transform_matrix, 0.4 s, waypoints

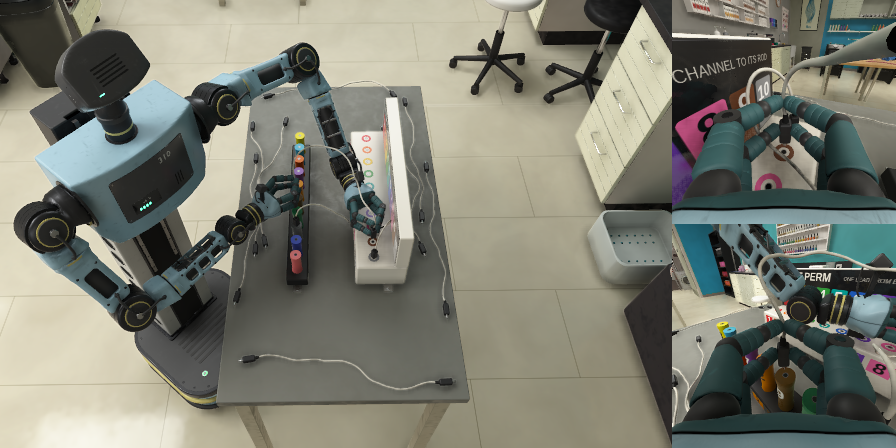R 236 315 168, 9 100 -3, 100 -9 -1, 0, tips 19 -7 128, 19 7 129, -19 11 131, -19 -13 131. L 486 350 154, 86 -50 -4, -50 -86 2, 0, tips 18 6 128, 19 -8 129, -19 -10 130, -19 14 131. Base. Camera 922 -341 1306, -37 45 -82, 78 63 0
right matrix: 0.018 0.996 0.085 0.236 0.032 -0.086 0.996 0.315 0.999 -0.015 -0.034 0.168; gripper: 0.000; thumb: 0.019 -0.007 0.128; index: 0.019 0.007 0.129; middle: -0.019 0.011 0.131; ring: -0.019 -0.013 0.131
left matrix: 0.043 -0.503 0.863 0.486 -0.004 -0.864 -0.503 0.350 0.999 0.018 -0.039 0.154; gripper: 0.000; thumb: 0.018 0.006 0.128; index: 0.019 -0.008 0.129; middle: -0.019 -0.010 0.130; ring: -0.019 0.014 0.131
base: 0.000 0.000 0.000

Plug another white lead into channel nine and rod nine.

right matrix: 0.017 0.996 0.085 0.238 0.032 -0.086 0.996 0.315 0.999 -0.015 -0.033 0.159; thumb: 0.018 0.010 0.119; index: 0.019 -0.020 0.110; middle: -0.019 -0.024 0.108; ring: -0.019 0.022 0.109
left matrix: 0.049 -0.495 0.867 0.488 -0.052 -0.869 -0.493 0.348 0.997 -0.021 -0.068 0.145; thumb: 0.019 -0.011 0.117; index: 0.019 0.023 0.108; middle: -0.019 0.027 0.104; ring: -0.019 -0.024 0.106
